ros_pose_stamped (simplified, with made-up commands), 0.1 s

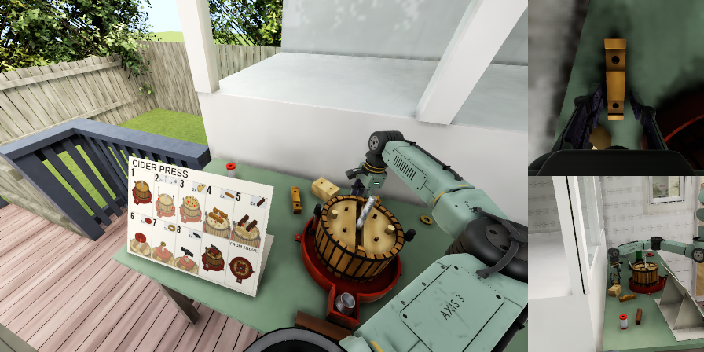R 837 -115 813, 0 0 -100, -91 -42 0, 45. Base. Head 22 40. Camera 235 32 1349, 71 29 -64, 38 -93 0
pose: {position: {x: 0.8367, y: -0.1145, z: 0.8133}, orientation: {x: 0.842, y: -0.540, z: 0.001, w: 0.001}}
gripper: {position: 0.0449}
base: {forward: 0.0000, left: 0.0000, turn_left: 0.000}
head: {pan: 0.385, tilt: 0.697}

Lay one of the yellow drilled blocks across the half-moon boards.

pose: {position: {x: 0.8372, y: -0.1150, z: 0.8107}, orientation: {x: 0.841, y: -0.540, z: 0.001, w: 0.001}}
base: {forward: 0.0000, left: -0.0001, turn_left: 0.000}
head: {pan: 0.382, tilt: 0.697}
